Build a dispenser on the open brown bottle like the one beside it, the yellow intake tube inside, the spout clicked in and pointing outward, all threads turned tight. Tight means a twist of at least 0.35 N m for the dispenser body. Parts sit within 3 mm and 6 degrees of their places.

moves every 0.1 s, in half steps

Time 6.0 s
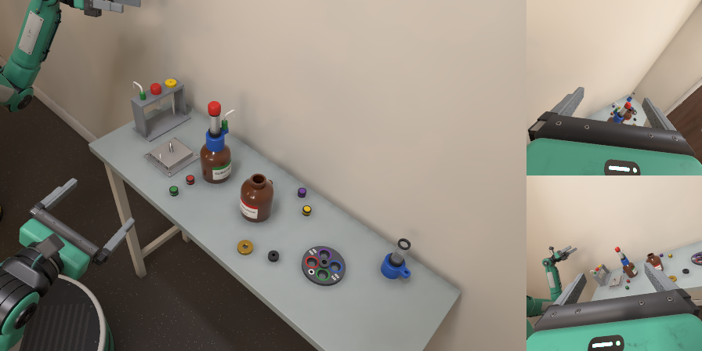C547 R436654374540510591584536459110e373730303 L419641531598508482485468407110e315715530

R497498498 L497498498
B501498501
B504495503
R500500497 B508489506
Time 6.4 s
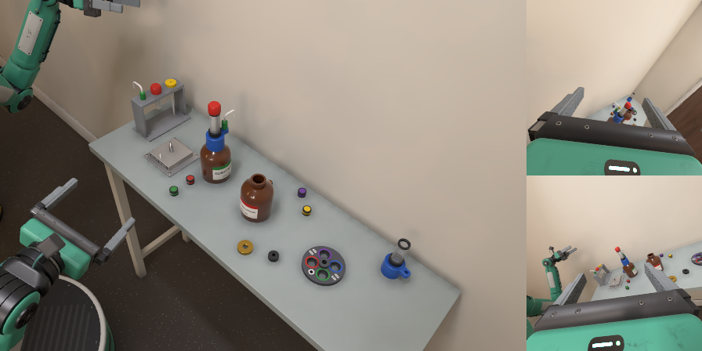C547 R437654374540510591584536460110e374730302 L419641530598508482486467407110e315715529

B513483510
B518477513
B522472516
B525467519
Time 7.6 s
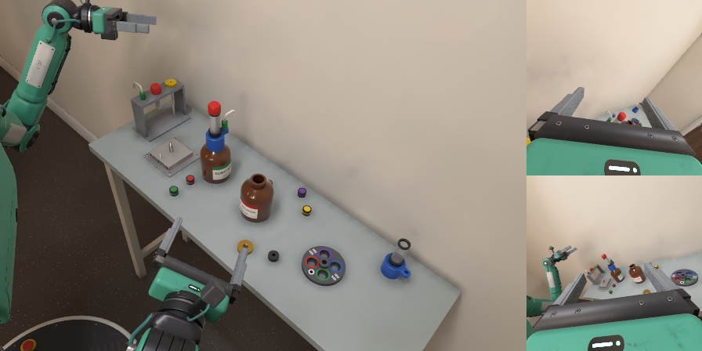C547 R488654357520510598591536478110e438730275 L437641506600508503506467406110e335714486

B546442535
B546442534
B547442534
B546443533
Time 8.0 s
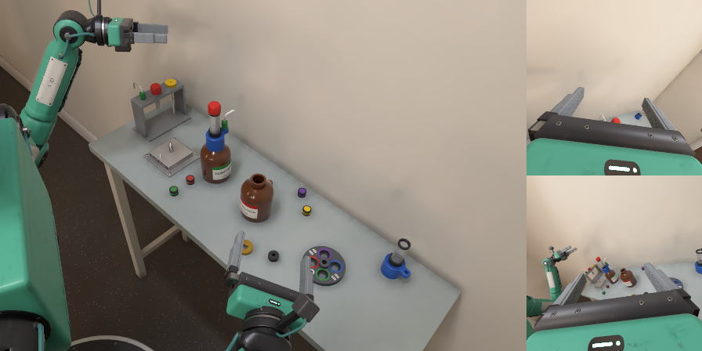C547 R514654353509510599592537488110e472730266 L448641496599508514515468407110e349715465

B544445533
B542447532
B541449531
B539451529
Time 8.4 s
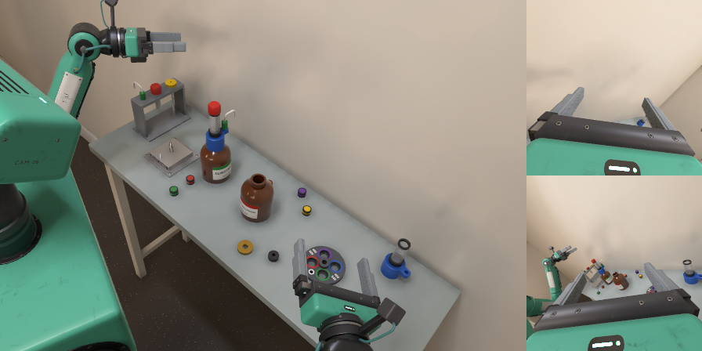C547 R537654352500510600593536496110e505730261 L459641488597508523524468409110e363715448

B535454527
B532458524
B529462522
B526467519
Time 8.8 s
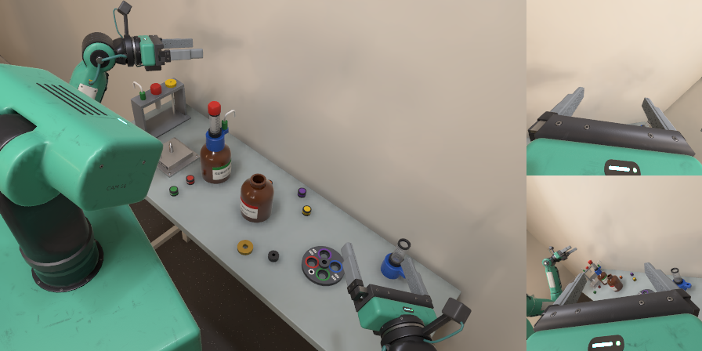C547 R555654352493510599593537503110e530730260 L467641482595508530531468410110e375715435

B522472517
B518477514
B514482510
B509488507
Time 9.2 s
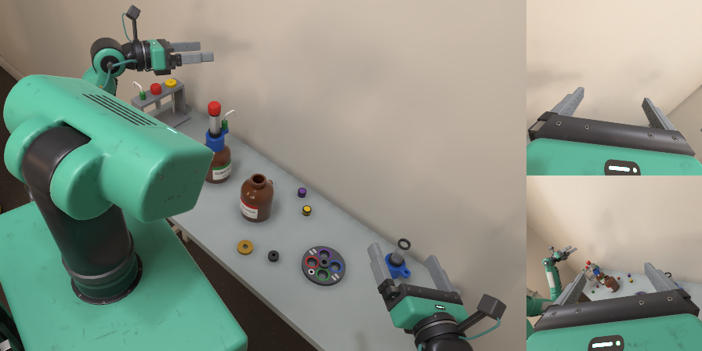C547 R565654353489510599593537506110e545730259 L472641479594508533534468412110e382715428

B505493504
hold
hold
hold
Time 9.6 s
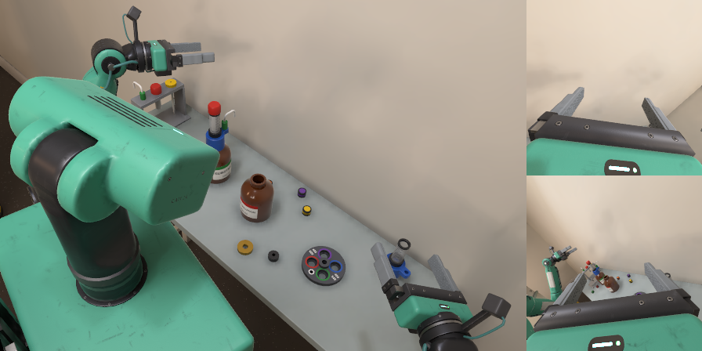C547 R565654353489510599593536507110e547730259 L472641479594508533534467412110e384715427

hold
hold
hold
hold
hold
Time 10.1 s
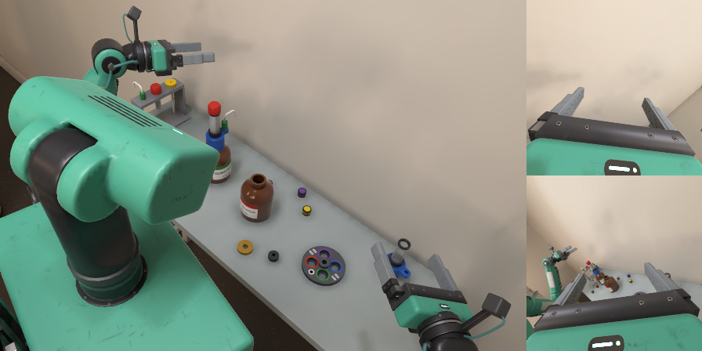C547 R566654353489510599593537507110e547730260 L473641479594508533534467412110e384715427

L492506507499500504500
L485518521500498510500
L470534540500496520500
L458546556500496527460
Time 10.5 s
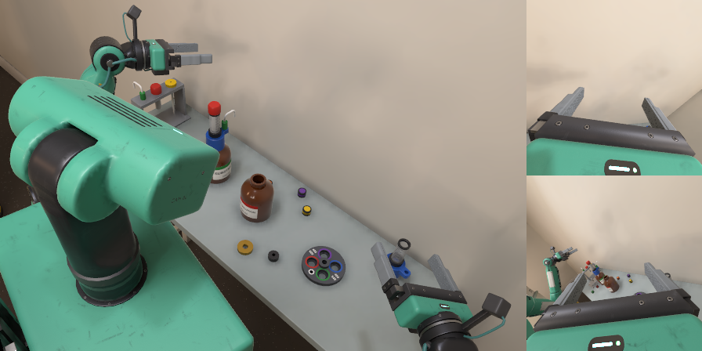C547 R566654353489510599593537507110e547730260 L470645484593515535538470412110e381713427

L450556568499496532460
L447562572499494532460
L445566574496492532461
L447564572496490532500
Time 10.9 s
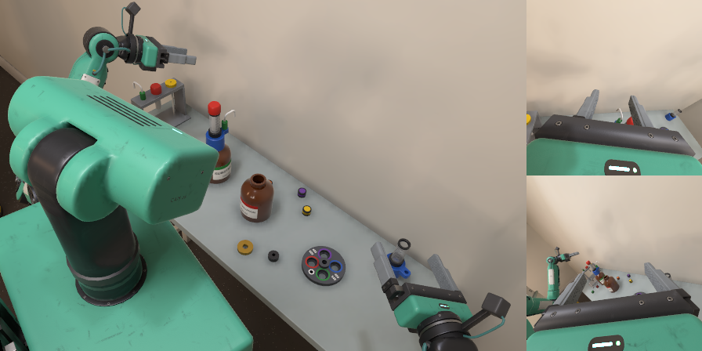C547 R566654353489510599593536507110e547730260 L459659500586536537547478414046e374707428

L447564572496490532500
L448566571497490530500
L448566571496490529500
L446566570496488529500
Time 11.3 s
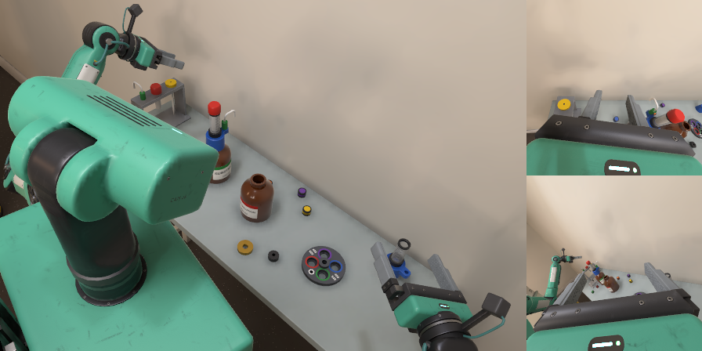C547 R566654353489510599593536507110e547730260 L448673516573555541556488418046e369700431

L446566570494488528500
L447566568494488528500
L448562564494488525500
L454556556496488522500
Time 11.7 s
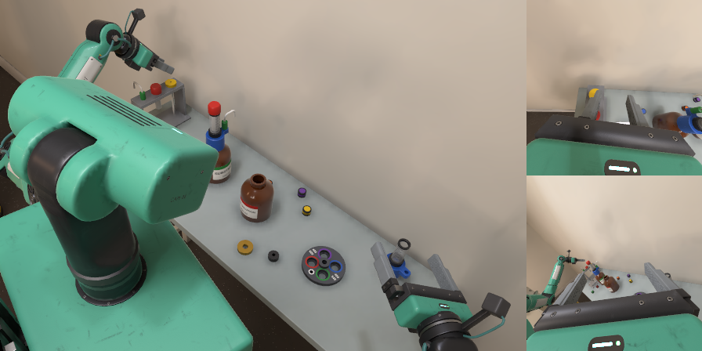C547 R566654353489510599593536507110e547730259 L437688531557570544564496423046e366692434

L465542541498490516500
L478526526497494510500
L490510510498496506500
L496500502
